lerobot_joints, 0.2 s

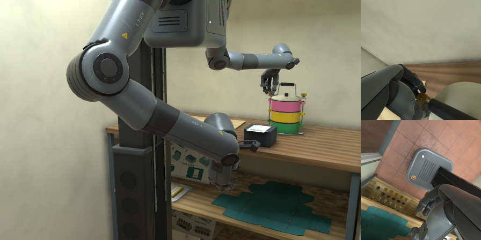R joints -14 45 -51 106 -127 42 -45, 190 -6 886, 14 92 -36, -29 -31 -91, 35, tips 17 21 124, 26 72 125, 6 73 124, -15 73 121. L joints -15 43 31 80 8 -92 92, 220 767 1044, 0 -2 -100, 60 -80 1, 23, tips 17 -27 123, 25 -67 124, 6 -65 124, -13 -40 66. Torso joints 883. Base. Camera 356 -883 1244, -35 91 -21, 93 36 -1
{"right_j1.pos": -14.3, "right_j2.pos": 45.2, "right_j3.pos": -51.3, "right_j4.pos": 106.2, "right_j5.pos": -127.5, "right_j6.pos": 42.4, "right_j7.pos": -44.8, "right_grip.pos": 36, "right_thumb_x.pos": 17.1, "right_thumb_y.pos": 21.3, "right_thumb_z.pos": 123.6, "right_index_x.pos": 25.8, "right_index_y.pos": 72.3, "right_index_z.pos": 124.6, "right_middle_x.pos": 5.6, "right_middle_y.pos": 72.9, "right_middle_z.pos": 124.4, "right_ring_x.pos": -14.9, "right_ring_y.pos": 73.1, "right_ring_z.pos": 121.2, "left_j1.pos": -14.9, "left_j2.pos": 42.5, "left_j3.pos": 30.5, "left_j4.pos": 79.8, "left_j5.pos": 7.8, "left_j6.pos": -92.3, "left_j7.pos": 92.5, "left_grip.pos": 24, "left_thumb_x.pos": 17.3, "left_thumb_y.pos": -26.8, "left_thumb_z.pos": 123.5, "left_index_x.pos": 25.3, "left_index_y.pos": -66.7, "left_index_z.pos": 124.4, "left_middle_x.pos": 5.6, "left_middle_y.pos": -65.3, "left_middle_z.pos": 124.4, "left_ring_x.pos": -13.1, "left_ring_y.pos": -40.1, "left_ring_z.pos": 66.5, "t1.pos": 882.7, "forward.pos": 0.0, "left.pos": 0.0, "turn_left.pos": 0.0}

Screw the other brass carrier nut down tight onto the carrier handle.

{"right_j1.pos": -14.3, "right_j2.pos": 45.1, "right_j3.pos": -51.3, "right_j4.pos": 106.2, "right_j5.pos": -127.5, "right_j6.pos": 42.4, "right_j7.pos": -44.7, "right_grip.pos": 36, "right_thumb_x.pos": 17.1, "right_thumb_y.pos": 21.0, "right_thumb_z.pos": 123.6, "right_index_x.pos": 25.8, "right_index_y.pos": 72.5, "right_index_z.pos": 124.6, "right_middle_x.pos": 5.6, "right_middle_y.pos": 72.9, "right_middle_z.pos": 124.3, "right_ring_x.pos": -15.3, "right_ring_y.pos": 73.0, "right_ring_z.pos": 121.2, "left_j1.pos": -14.9, "left_j2.pos": 42.6, "left_j3.pos": 30.4, "left_j4.pos": 79.7, "left_j5.pos": 7.9, "left_j6.pos": -91.8, "left_j7.pos": 92.0, "left_grip.pos": 17, "left_thumb_x.pos": 16.8, "left_thumb_y.pos": -28.2, "left_thumb_z.pos": 123.5, "left_index_x.pos": 25.3, "left_index_y.pos": -62.8, "left_index_z.pos": 124.4, "left_middle_x.pos": 5.6, "left_middle_y.pos": -60.4, "left_middle_z.pos": 124.4, "left_ring_x.pos": -13.2, "left_ring_y.pos": -40.1, "left_ring_z.pos": 66.6, "t1.pos": 882.7, "forward.pos": 0.1, "left.pos": 0.0, "turn_left.pos": 0.0}
